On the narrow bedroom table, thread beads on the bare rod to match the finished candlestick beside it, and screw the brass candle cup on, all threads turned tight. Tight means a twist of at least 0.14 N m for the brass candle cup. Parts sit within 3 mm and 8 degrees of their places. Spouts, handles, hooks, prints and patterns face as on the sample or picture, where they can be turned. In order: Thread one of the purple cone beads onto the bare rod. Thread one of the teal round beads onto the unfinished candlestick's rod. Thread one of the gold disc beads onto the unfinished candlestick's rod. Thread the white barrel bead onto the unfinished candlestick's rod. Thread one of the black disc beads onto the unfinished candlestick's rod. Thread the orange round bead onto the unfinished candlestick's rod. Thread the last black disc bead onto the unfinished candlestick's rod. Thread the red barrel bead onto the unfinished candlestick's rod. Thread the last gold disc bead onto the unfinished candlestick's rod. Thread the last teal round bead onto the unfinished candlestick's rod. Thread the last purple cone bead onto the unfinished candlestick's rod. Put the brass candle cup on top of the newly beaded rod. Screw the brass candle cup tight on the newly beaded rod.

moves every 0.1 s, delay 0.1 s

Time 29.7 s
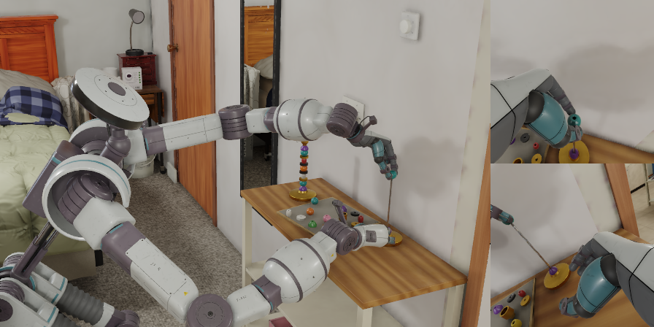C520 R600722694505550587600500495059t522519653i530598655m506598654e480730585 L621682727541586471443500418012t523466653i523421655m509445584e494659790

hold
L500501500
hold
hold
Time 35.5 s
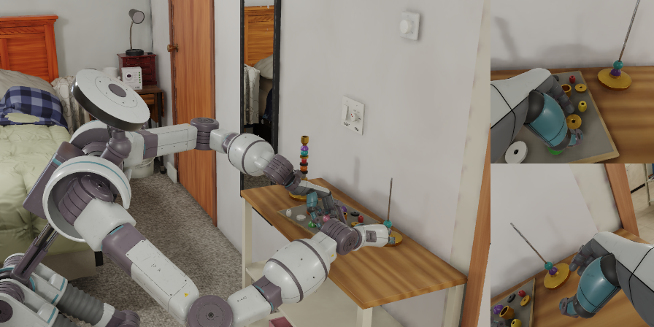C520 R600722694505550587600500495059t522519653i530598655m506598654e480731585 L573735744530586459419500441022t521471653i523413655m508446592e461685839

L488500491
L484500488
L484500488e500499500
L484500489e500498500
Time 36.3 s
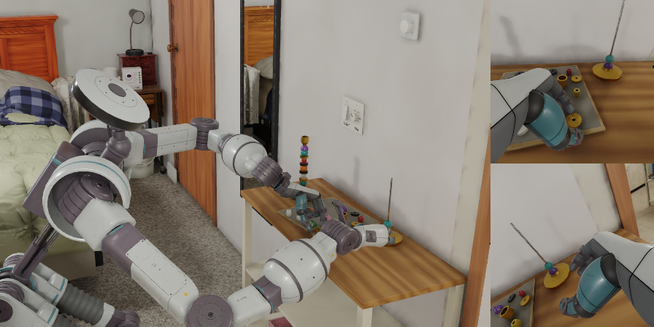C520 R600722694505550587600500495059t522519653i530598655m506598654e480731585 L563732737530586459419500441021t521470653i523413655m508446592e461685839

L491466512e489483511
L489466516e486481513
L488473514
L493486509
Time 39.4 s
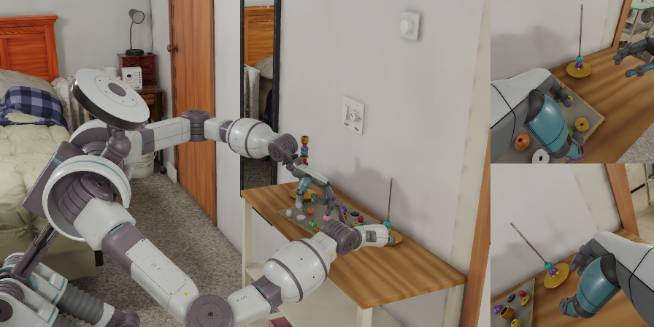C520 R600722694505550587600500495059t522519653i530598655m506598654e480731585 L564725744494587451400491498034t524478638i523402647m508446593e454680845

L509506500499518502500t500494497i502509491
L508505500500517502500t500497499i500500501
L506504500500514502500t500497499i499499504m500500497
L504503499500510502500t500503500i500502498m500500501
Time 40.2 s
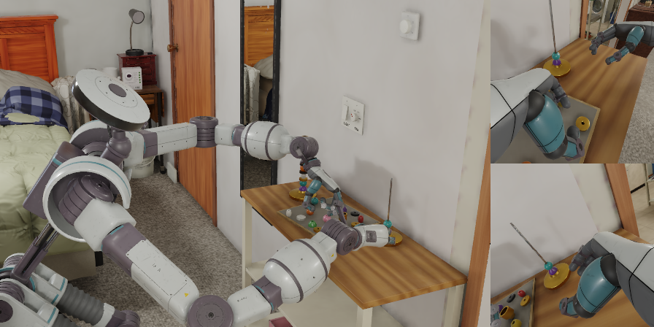C520 R600722694505550587600500495059t522519653i530598655m506598654e480731585 L568728744475586455405487529023t524472633i525410635m508446593e461683840

L499501498t500500501i500502500
L496504488t500499500i500501500
L493510478t500497499i500503499m500500497e504501496
L493520479t500500499i500501500m500500501e505505495
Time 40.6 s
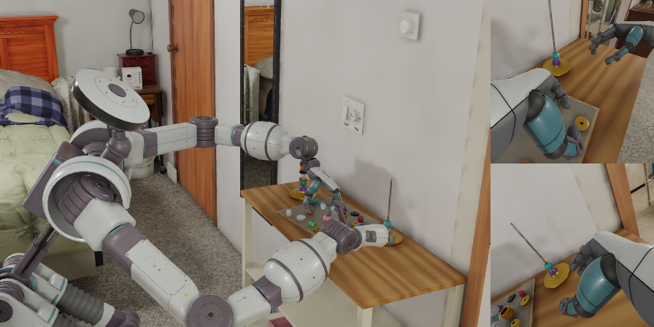C520 R600722694505550587600500495059t522519653i530598655m506598654e480731585 L567729741475586455405487529021t524471633i525413635m508446593e462684839

L495527487t500501500i500499500m500500501e502510497
L498527496t500501501e501511498
L499518499499500500500t500499501i500501501e499507500
L500509500t500496500i500504500
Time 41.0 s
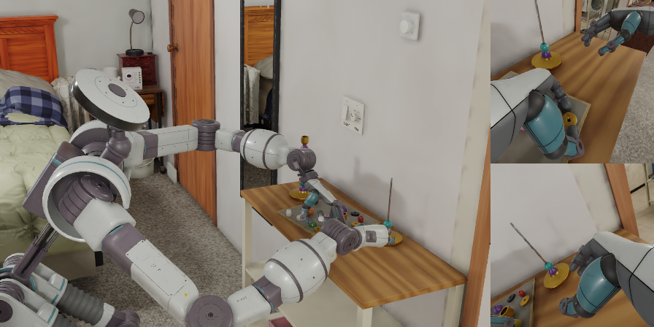C520 R600722694505550587600500495059t522519653i530598655m506598654e480731585 L565739736475586455405487529021t524471633i525413635m508446593e462687838

Lt500495500i500505500
L500502500i501505500
L500502500i500505500
Lt500498500i500505500
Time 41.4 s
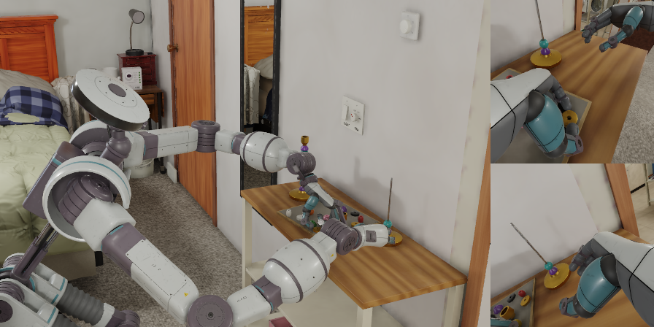C520 R600722694505550587600500495059t522519653i530598655m506598654e480731585 L565740736475586455405488529014t524467634i526419635m508446593e462688838

Lt500502500i500501500
L499501500t500500499i500501499m500500496
hold
L500500500t500497499i500503500m500500496
L500499500m500500496
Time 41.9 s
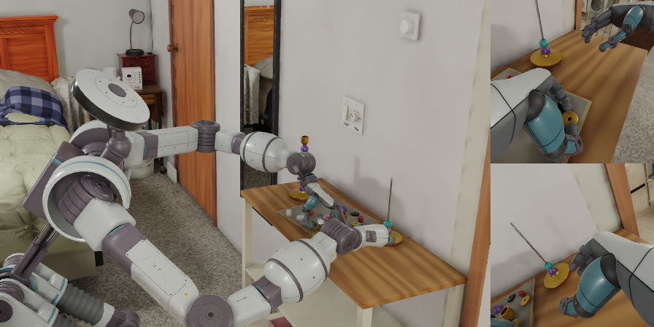C520 R600722694505550587600500495059t522519653i530598655m506598654e480731585 L565740736475586455405487529014t524467633i526419635m508446589e462688838

Lm500500496
Lm500500496
Lt500499499i500502499m500500498
hold
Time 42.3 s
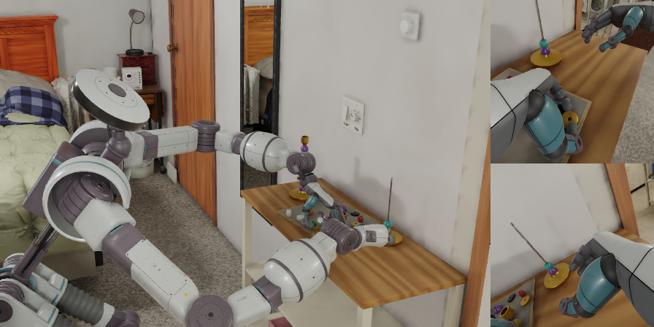C520 R600722694505550587600500495059t522519653i530598655m506598654e480731585 L565740736475586455405487529014t524467634i526420636m508446584e462687838

L500498500m500500501
L501486500
L503472500500498500500
L509459499500493500500
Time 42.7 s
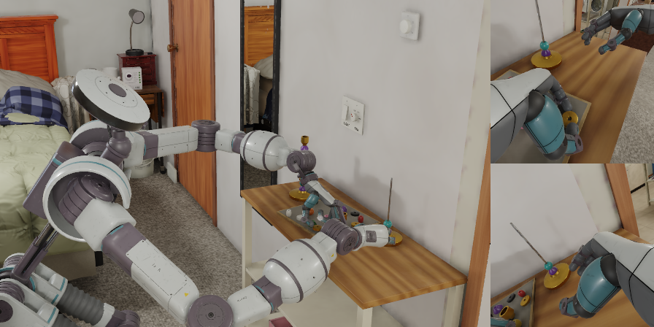C520 R600722694505550587600500495059t522519653i530598655m506598654e480731585 L566735736475586454405487528014t524467633i526419636m508446585e462686838

L515455498500488500500e504474498
L521461498500485500500
L525468497501482500500
L526474497501481500500
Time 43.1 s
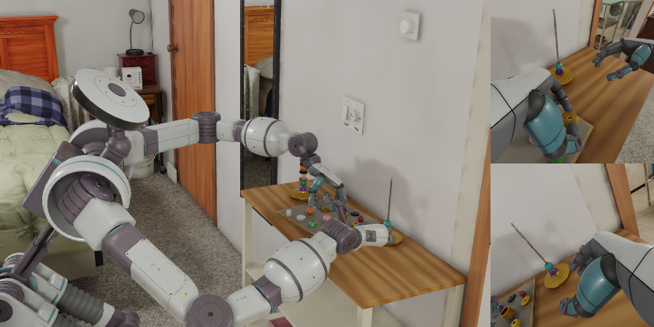C520 R600722694505550587600500495059t522519653i530598655m506598654e480731585 L574719735485585450401487508014t524467633i526419636m508446585e465676836

L526473497500480499500
L525474497500480500500e512480487
L525473497501480500500t500498499i500503498m500500499e512476485
L526473496501481499500
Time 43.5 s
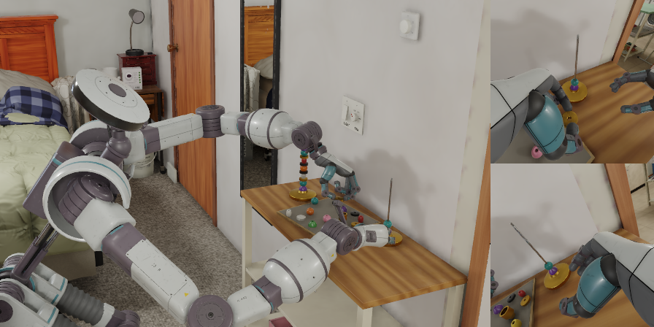C520 R600722694505550587600500495059t522519653i530598655m506598654e480731585 L585708734499585448403486480014t524467633i526419635m508445585e470668830

L526473496501481499500
L525474496501480500500
L526473496500480500500
Re501500500 L526473496500480500500e516478473
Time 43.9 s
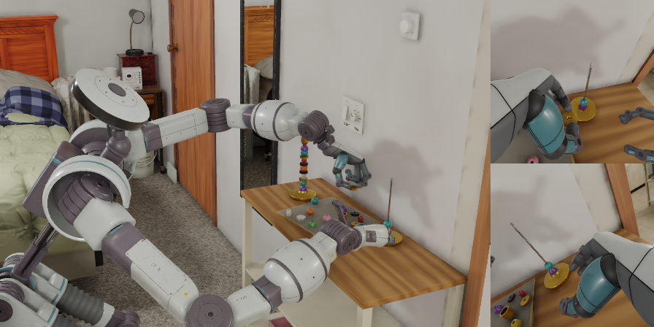C520 R600722694505550587600500495059t522519653i530598655m506598654e480731585 L596696732513585450412486454014t524466633i526419635m508446584e477660822

L526474496501480500500e516476471
L525473496501480499500
L526474495501481500500
L527473494501481500500
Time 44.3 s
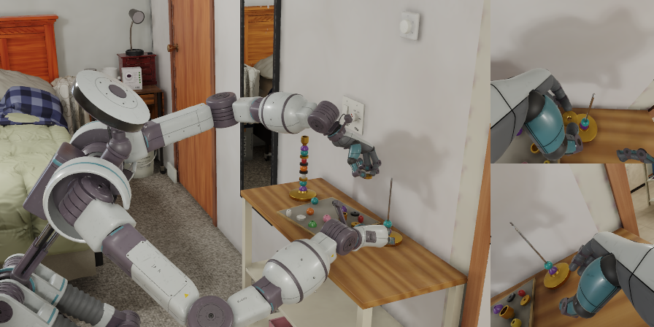C520 R600722694505550587600500495059t522519653i530598655m506598654e480731584 L607685731526585455428486432014t524466633i526419635m508446584e483652809

L529476492501481500500
L531488487501486500500e519488452
L531501483501492500500
L523511486
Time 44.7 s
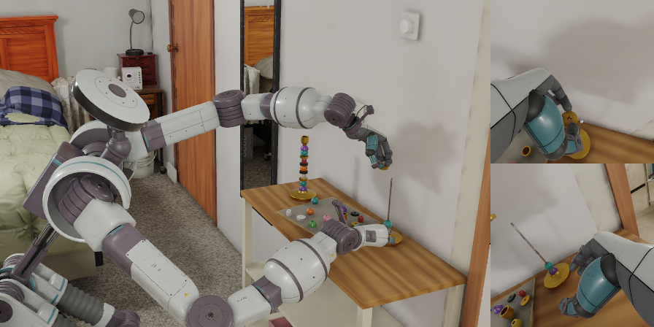C520 R600721693505550587600500495059t522519653i530598655m506598654e480731584 L620679727534586461443486419014t524466633i526419635m508446584e491647790

L513517492
L505512498
Lt500499499i500503499
hold
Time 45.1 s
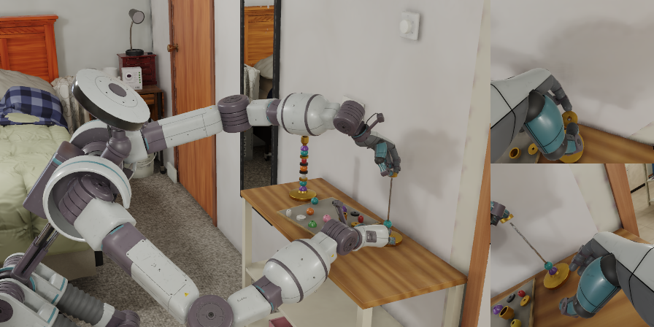C520 R600722694505550587600500495059t522519653i530598655m506598654e480731585 L623684725534586462443486419014t524466633i526419635m508446584e493650786

Lm500500501
hold
hold
hold
L500500500
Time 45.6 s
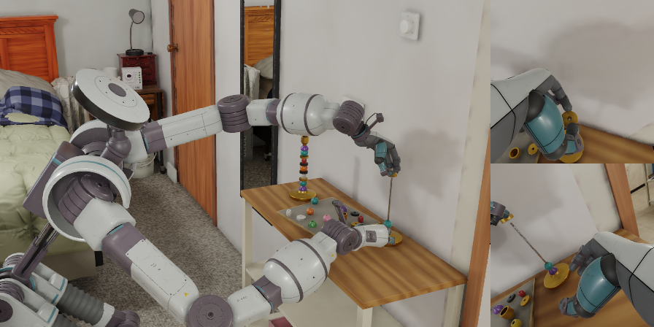C520 R600722694505550587600500495059t522519653i530598655m506598654e480731584 L623684725534586462443487419014t524467633i526419635m508446585e493650786

hold
hold
L500502500
L501504500
L501506500
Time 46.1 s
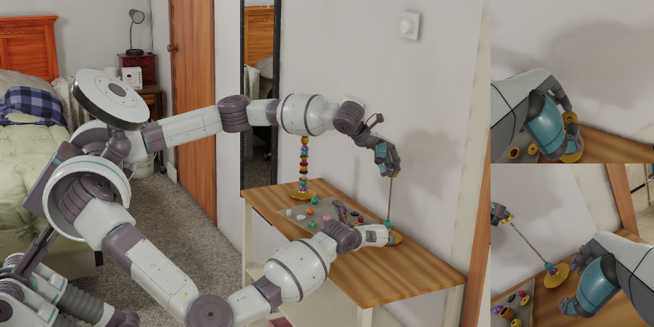C520 R600722694505550587600500495059t522519653i530598655m506598654e480731584 L623684725534586462443487419014t524467633i526419635m508446585e493650786

L500506500
L500506500
L500505501
hold
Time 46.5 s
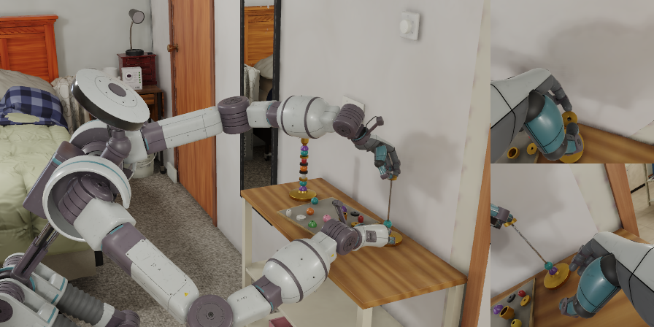C520 R600722694505550587600500495059t522519653i530598655m506598654e480731585 L624687725534586462443487419013t524466633i526420635m508446585e493652787

L500501500
hold
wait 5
L499509500
L499519500
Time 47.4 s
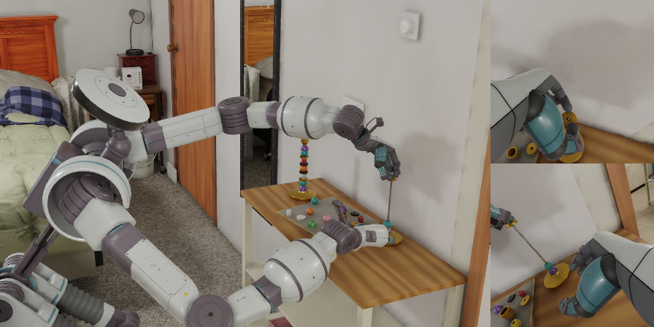C520 R600722694505550587600500495059t522519653i530598655m506598654e480731585 L624687725534586462443487419013t524466633i526420635m508446585e493652787

L500530500e501512504
L500535500e501512504
L499538500e501516505
L499538500e501517504
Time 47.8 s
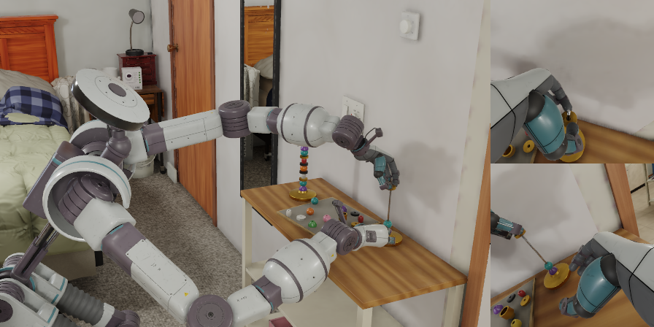C520 R600722694505550587600500495059t522519653i530598655m506598654e480731584 L623699725534586462443487419013t524466633i526420635m508446585e494658789

L500538500
L500537500
L499536500m500500499
L499531500e501514502
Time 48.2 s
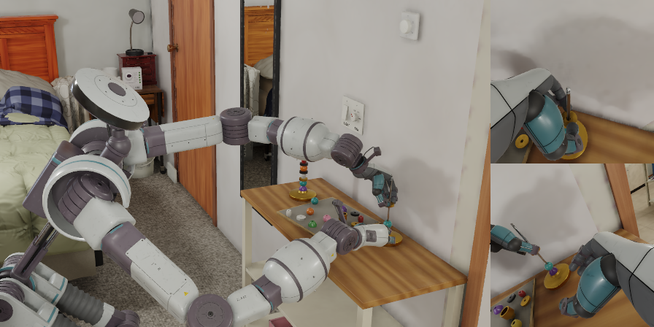C520 R600722694505550587600500495059t522519653i530598655m506598654e480731585 L623715725534586462443487419013t524466633i526420635m508446585e494666790

L500523500t500499500e500508501
L500517500
L500508499i500501500
L499504500t500500499i500499500
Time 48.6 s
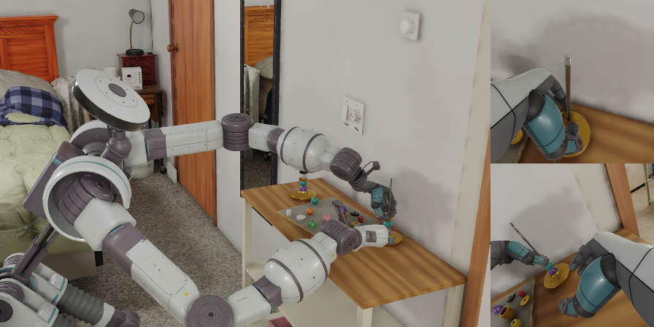C520 R600722694505550587600500495059t522519653i530598655m506598654e480731584 L623724725534586462443487419013t525466634i526420635m508446584e495669790

Lt500501500
Lt500502500i500499500
Lt500502500i500499500
Lt500504500i500496500
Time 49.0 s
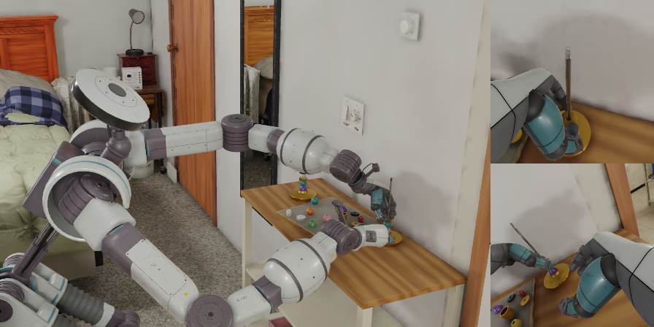C520 R600722694505550587600500495059t522519653i530598655m506598654e480731584 L623724725534586462443487419015t525468633i526419635m508446584e495669790

Lt500504500i499494500m500500503
Lt500502500m500500506
L499499501m500500506
L491493506m500500505
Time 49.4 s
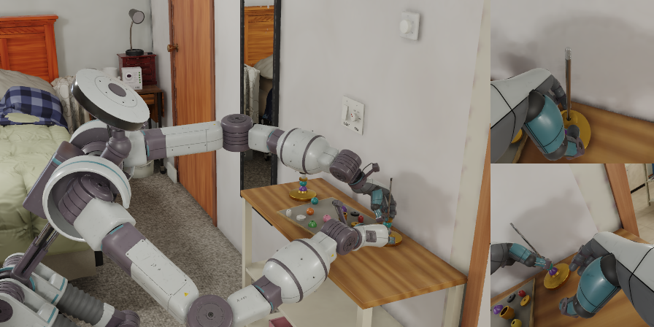C520 R600722694505550587600500495059t522519653i530598655m506598654e480731584 L623724725534586462443487419022t525471633i525413635m508446589e494669790

L482486513t500498500i500502500m500500503
L470483521t500495500i501505500m500500502
L460486526500500500500t500498500i500502500m500500499e478488546
L455494527501501500500m500500501e474491549
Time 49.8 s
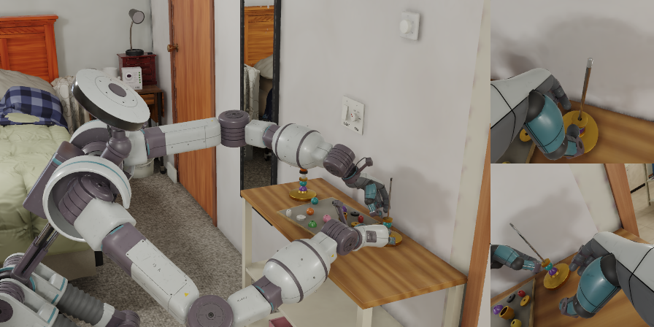C520 R600722694505550587600500495059t522519653i530598655m506598654e480731584 L614719731535586462443487419017t525468633i526416635m508446592e488665804

L453501526501501500500t500498500i500501500e473493546
L452508526501501500500t500500499i500502500m500500499e471498545
L452508526t499500500i500501500m500499500e470499543
L451509527501501501500t499500500m500499500
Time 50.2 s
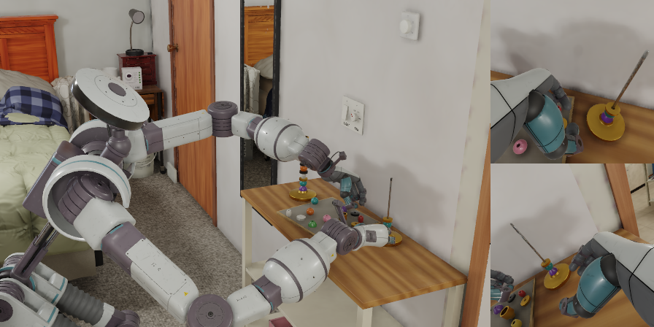C520 R600722694505550587600500495059t522519653i530598655m506598654e480731584 L595719741536586463443490419016t525467633i526417635m508446592e476663823

L452508526501501500500t500498500i500502500m500500498
L452507526501501500500t501500500i500501500m500500501e467502536
L451508526t500499500e465502535
L451507526501501500500i500499500e462502535
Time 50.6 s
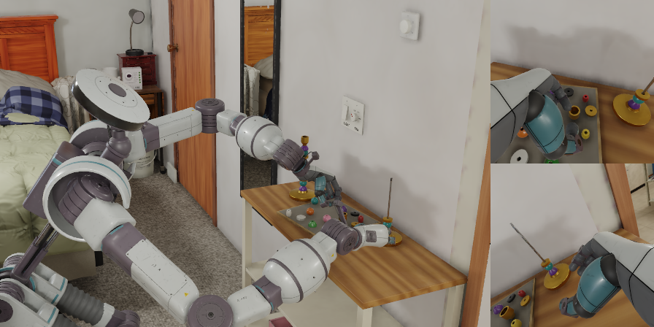C520 R600722694505550587600500495059t522519653i530598655m506598654e480731584 L575723752537586464442491419015t524467633i526418635m508445592e462665838

L452508527e461505533
L452508527501501501500e459504532
L452509526501501501500e458506530
L452508525501501500500e457505527
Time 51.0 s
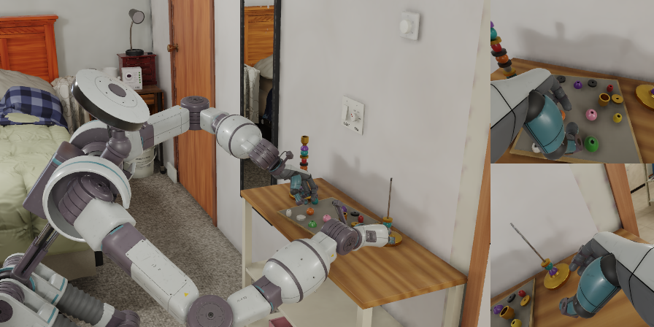C520 R600722694505550587600500495059t522519653i530598655m506598654e480731584 L555726763537586465441493420014t524466633i526417635m508445593e446667851

L454508525501501500500e456505525
L463506520501501500500
L474506515
L487503507
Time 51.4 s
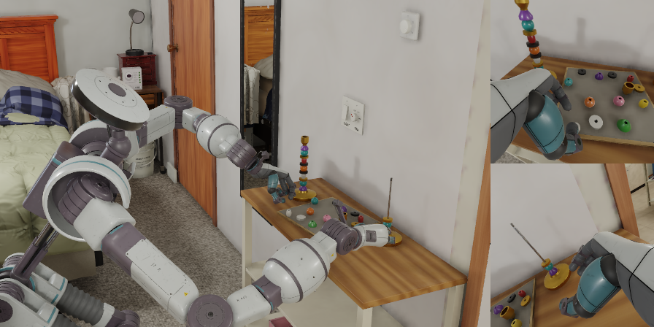C520 R599722694505550587600500495059t522519653i530598655m506598654e480731584 L538728772538586466440495420014t524466633i526417635m508445593e430669859

hold
L500500500
hold
hold
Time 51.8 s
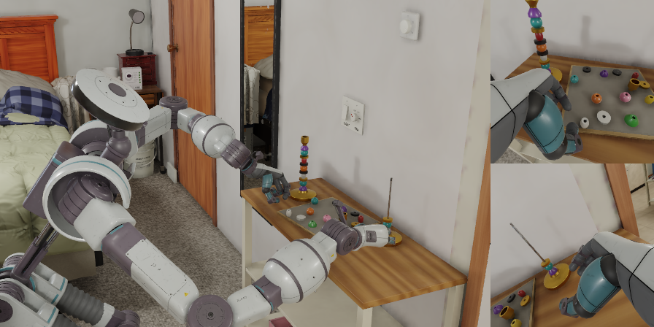C520 R600722694505550587600500495059t522519653i530598655m506598654e480731584 L536729773537586466440494420014t524466633i526417635m508445593e429669860

hold
L511504492
L521509484
L521520484e528503486
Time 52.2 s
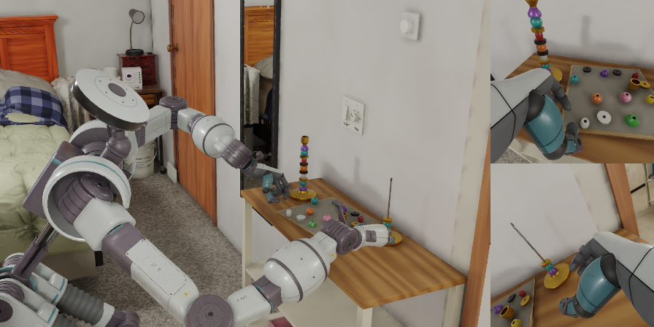C520 R599721694505550587600500495059t522519653i530598655m506598654e480731584 L538730771537586466440494420014t524466633i526417635m508445593e434670858

L513529490e519507490
L504526497
L500518500t500499500i500501500
L499509500t500496500i500505500
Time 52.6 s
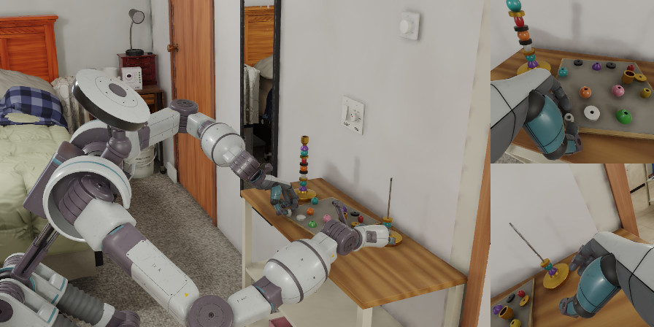C520 R600722694505550587600500495059t522519653i530598655m506598654e480731585 L543739768537586466440494420014t524466633i526417635m508445593e439673855

L500505499
Lt500497500i500504500
Lt500498500i500504501
Li500504501
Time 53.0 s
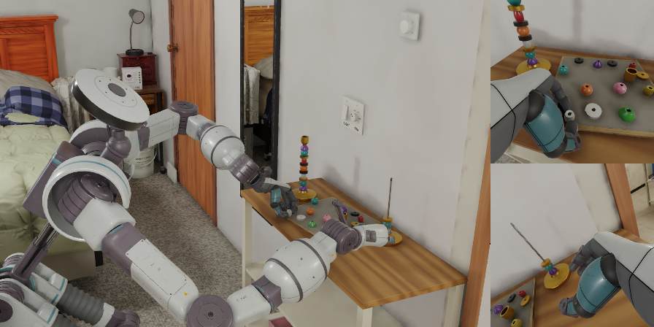C520 R600722694505550587600500495059t522519653i530598655m506598654e480731585 L543741768538586466440495420007t524462633i526423635m508445593e439673855

Lt500498500i500504501
Lt500501499i500500499m500500499
L500502499t500499499i500501499m500501496
Lt501497498i501502498
Lm500500496
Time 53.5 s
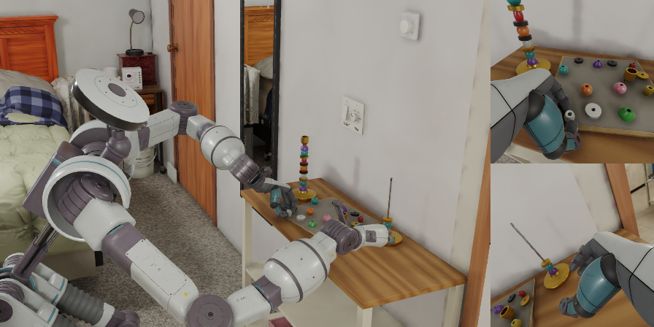C520 R600722694505550587600500495059t522519653i530598655m506598654e480731584 L543741768538586466440495420007t524462633i527424634m508446591e439673855

L499500500t500496499i500504500m500500496
L499500500t500497499i500503500m500500496
Lt500499500i500501500m500500496
Li500501500m500500496
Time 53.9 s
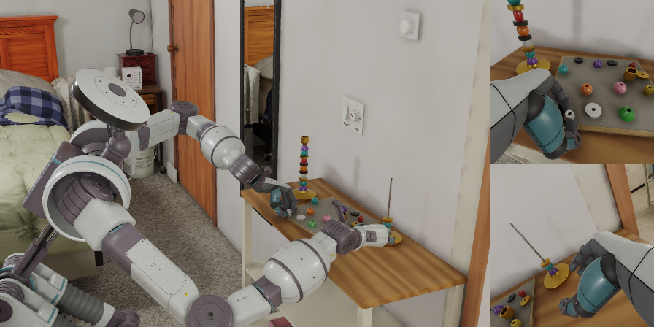C520 R600722694505550587600500495059t522519653i530598655m506598654e480731584 L543741768537586466440494420006t524461632i527425634m508446586e439673855

L500498500t500498500i500502500m500499497
L501486499t500498500i500501500
L504472498t500499500m500500501e501487499
L514460493e511480492
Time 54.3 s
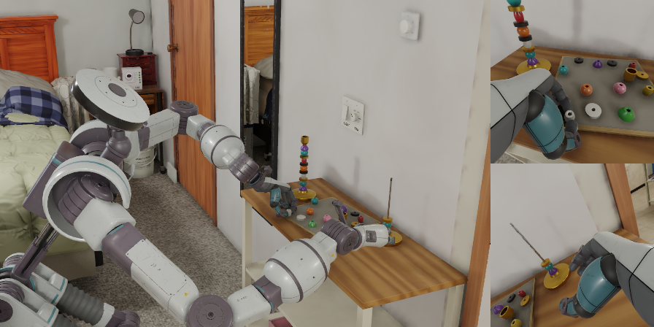C520 R600722694505550587600500495059t522519653i530598655m506598654e480731584 L543737767537586466440494420007t524461633i527424635m508445582e439671855

L525456487e520480487
L536459481t500497499i500503499m500500501e531481478
L542466478501499500500e537482473
L545469477e538482470
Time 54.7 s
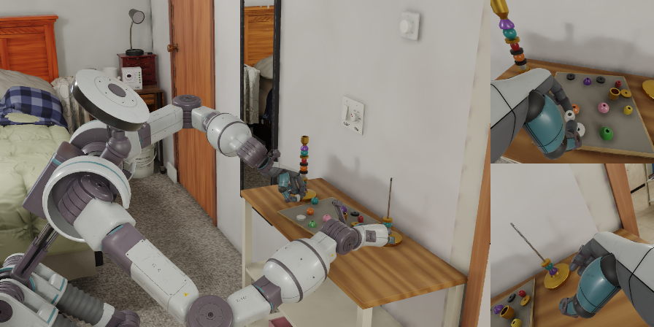C520 R600721694505550587600500495059t522519653i530598655m506598654e480730584 L557719760537586466441494420006t524461633i527425635m508445584e450663848

Re500500500 L544471477e535486470
L545467477m500500499e533484470
L544470476500499500500t501496499i501503499m500500498e533486467
L545469476i501504499m500499497e532487465
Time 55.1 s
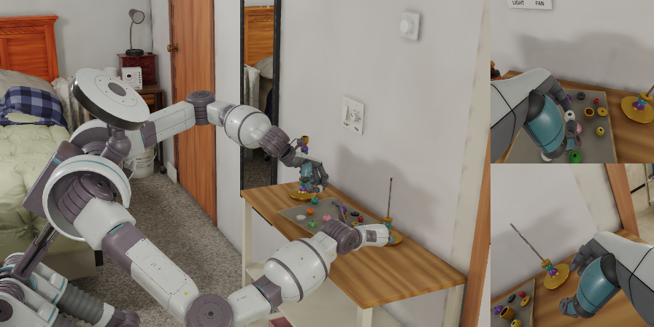C520 R600722694505550587600500495059t522519653i530598655m506598654e480731584 L573708752537587467441494420006t524461633i527425635m508445584e464657835

L545468476500499499500t501495498m500499497e530487464
L544470477m500499497e528487463
L544470477500499499500i500505498e526487462
L545469477e526488459
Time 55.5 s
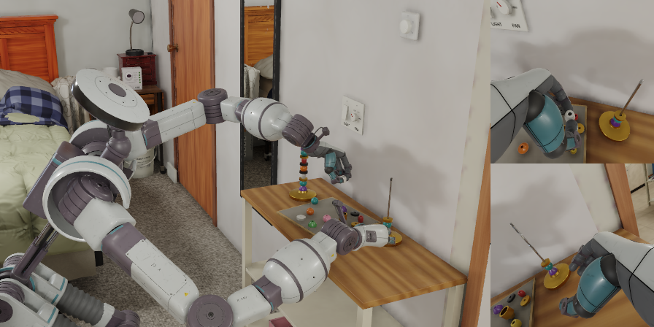C520 R600722694505550587600500495059t522519653i530598655m506598654e480731584 L591695743537587467442494419006t524461633i527425635m508444580e477651819

L545470477500499499500e525488456
L545471476e524488453
L544476476e523491451
L541486476
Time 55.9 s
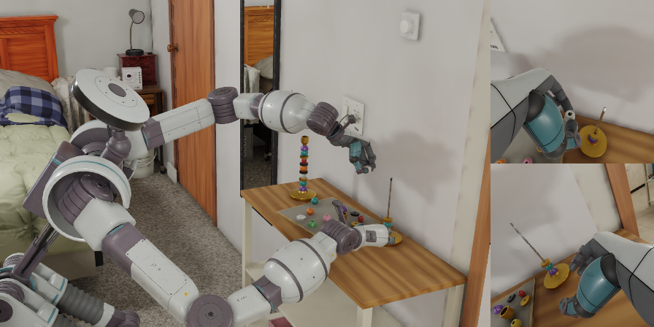C520 R600722694505550587600500495059t522519653i530598655m506598654e480731584 L610683733537587467442493419006t524461633i527425635m509444579e487646800

L535500479
L524512485
L514515493
L505512499
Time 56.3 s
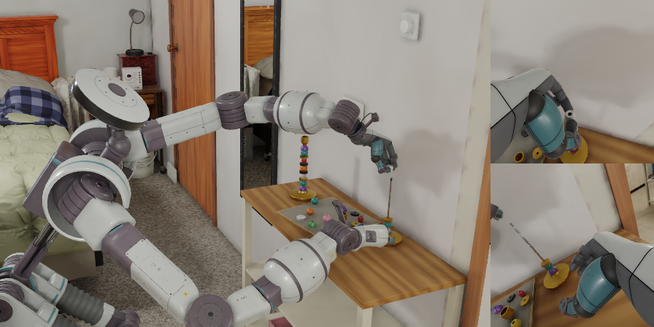C520 R600722693505550587600500495059t522519653i530598655m506598654e480731584 L622683725537587467442494419006t524461633i527425635m509444579e493649787

L501505500500499499500t500497499i500504498
Lt500498500i500502499m500501502
Lm500501503
Lm500501504
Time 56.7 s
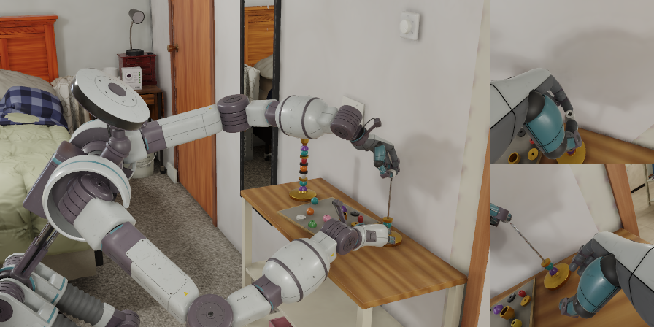C520 R600722694505550587600500495059t522519653i530598655m506598654e480731584 L623685725538586467443494418006t524461634i527425635m509445580e493650787

L499501501t500497499
L498502501
L498503500
L499505500
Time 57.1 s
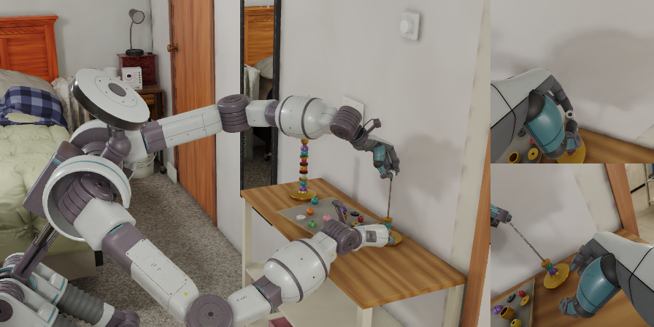C520 R600722694505550587600500495059t522519653i530598655m506598654e480731584 L623685725538586467443494418006t524461634i527425635m508445583e493650787

L500506500
L500505500
L500503500
Lm500500501
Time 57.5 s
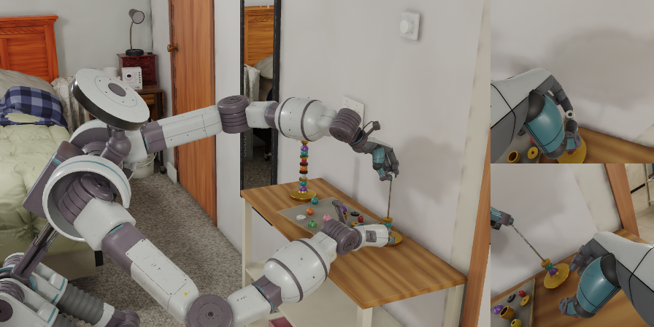C520 R600722694505550587600500495059t522519653i530598655m506598654e480731584 L623687725538586467443494418006t524461634i527425635m508445583e493651788

hold
hold
L500512500e500503503
L500524500e501507502
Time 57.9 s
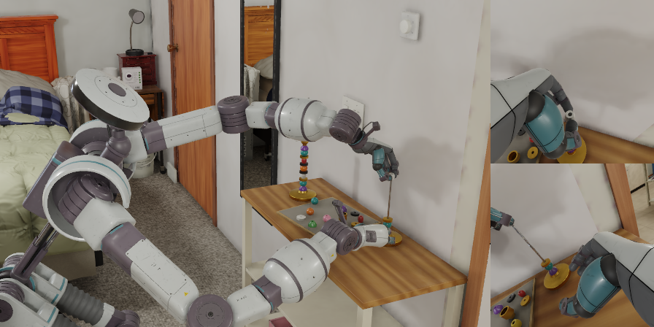C520 R600722694505550587600500495059t522519653i530598655m506598654e480731584 L622689725538586467443494418006t524461634i527425635m508445584e493651788

L500535500
L500539500
L499544500
L500543500e502520503
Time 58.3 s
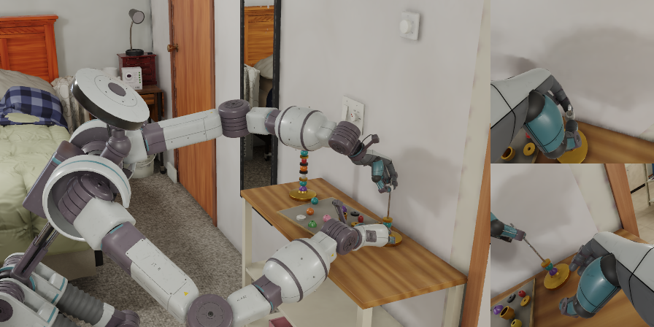C520 R600722694505550587600500495059t522519653i530598655m506598654e480731584 L622702725538587467443494418006t524461634i527425635m508445584e494659790

L500540499e501517502
L500536499e501516501
L500528499e500513501
L499520500t500498499e501510500
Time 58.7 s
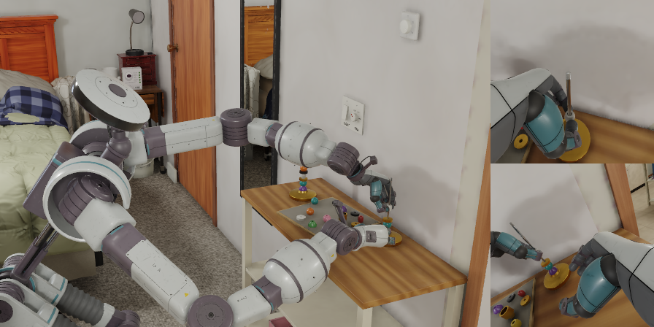C520 R600722694505550587600500495059t522519653i530598655m506598654e480731584 L623718725538586467443494418006t524461634i526425635m508445584e494666790

L499511500t500499500i500501500e500504500
L500504500t500501500i500499500
hold
Lt500501500i500499500
